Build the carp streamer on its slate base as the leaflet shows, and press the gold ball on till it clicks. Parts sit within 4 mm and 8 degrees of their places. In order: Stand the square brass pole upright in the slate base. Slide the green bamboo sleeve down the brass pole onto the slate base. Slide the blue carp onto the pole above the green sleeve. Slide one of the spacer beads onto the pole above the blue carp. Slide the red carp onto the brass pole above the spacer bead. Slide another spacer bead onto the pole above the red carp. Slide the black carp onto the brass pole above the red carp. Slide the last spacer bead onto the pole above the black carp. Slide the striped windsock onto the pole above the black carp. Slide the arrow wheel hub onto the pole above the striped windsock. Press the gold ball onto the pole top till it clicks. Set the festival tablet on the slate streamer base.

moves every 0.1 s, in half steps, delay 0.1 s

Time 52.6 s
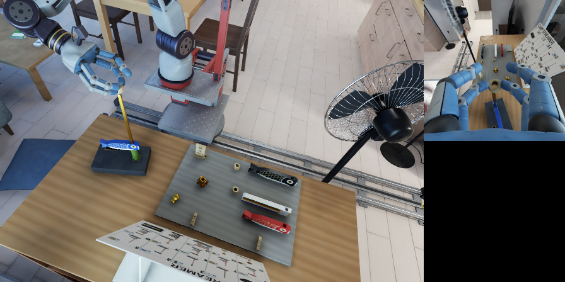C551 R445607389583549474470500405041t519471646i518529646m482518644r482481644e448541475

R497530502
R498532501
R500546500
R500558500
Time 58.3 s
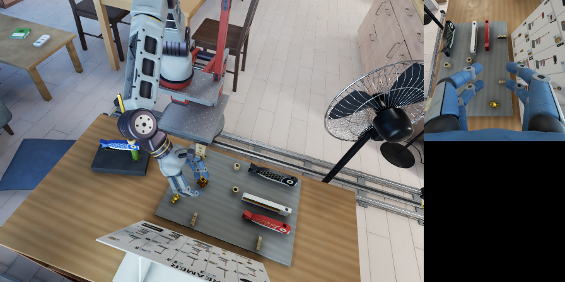C551 R509659341561577480468500405041t519471646i518528646m482528646r482472647e471562434

R604544480502500511500
R604542480502500511500
R604544480502500511500
R602544481502502511500
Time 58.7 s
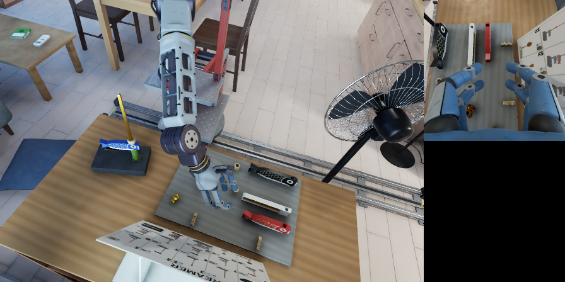C551 R529668337555581482469500405041t519471646i518528646m482528646r482472647e481567429

R603546483502502511500
R603546483504500509500
R599544484504500509500
R584538486502502511500
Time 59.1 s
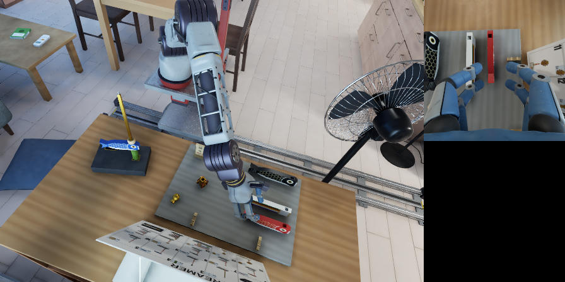C551 R551678333549586484468501405041t519471646i518528646m482528646r482472647e495577424

R566530491
R539518494499500503500
R517506496501500502500
hold
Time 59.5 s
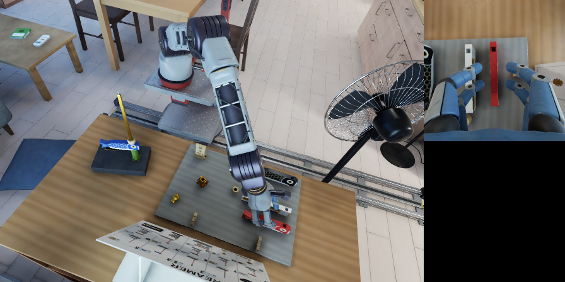C551 R563683332544588485468500405041t519471646i518528646m482528646r482472647e505587420

R500500500
hold
hold
R503522501t500503500i500497500m500497500r500504500
R506542498t500502499r500504499
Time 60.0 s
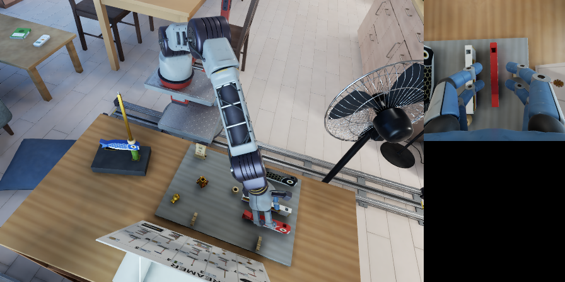C551 R563683332544588485467500405041t519472646i518528646m482528646r482472647e505587420

R506550498500498500500t500509497i500486496m500486496r500514496
R506544498t500502500i500498500m500498500r500502500
R506542498t500502500i500495499m500495499r500504499
R504536500t500509498i500487496m500487496r500513496
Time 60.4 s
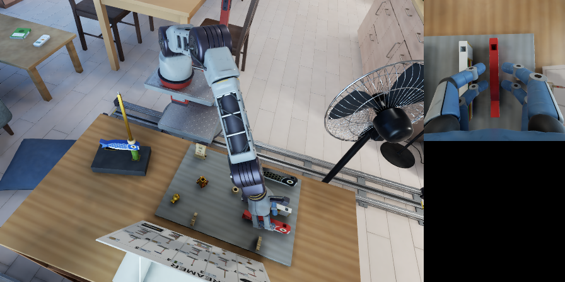C551 R565693331545588485468500405026t519478645i518520645m482520645r482481645e506592418

R502520499t500499501i500503501m500503501r500497501
R500508500
Ri500511503m500510503r500490503
R500500500i500505501m500504501r500495501
